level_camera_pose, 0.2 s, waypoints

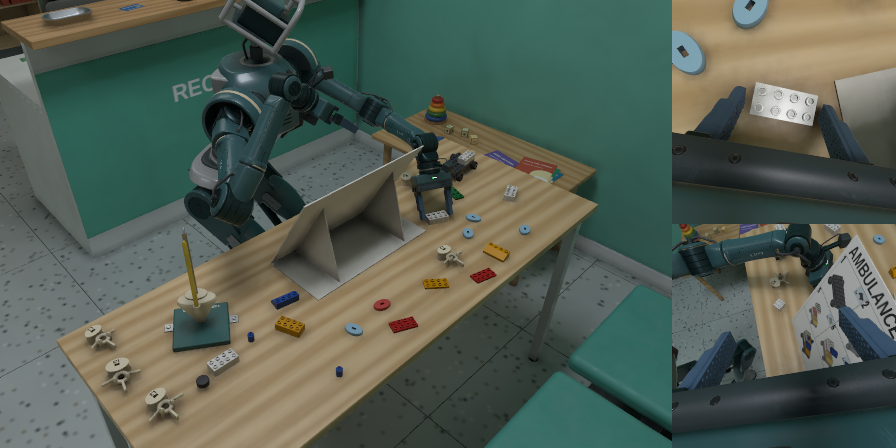R 7 667 1359, 60 64 48, 62 1 -79, 110. L 298 985 1388, 17 84 -51, -95 0 -32, 78. Base. Camera 1006, 0 59 80, 100 0 0
R502667590560564548562501421110 L574746597517584449405500468078 B500500500

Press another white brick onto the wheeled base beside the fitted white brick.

L574746597517584449405500467078
